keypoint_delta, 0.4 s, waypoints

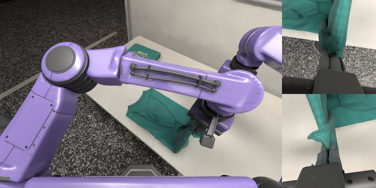R 313 391 291, 0 100 0, -75 0 66, 8. L 184 400 146, 0 100 0, 75 0 -66, 6. Base. Head 0 54. Camera 1462, 0 81 58, 100 0 0

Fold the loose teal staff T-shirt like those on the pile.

R467500526497499504504499497 L472498523503499497495499502 B500500500 E500500
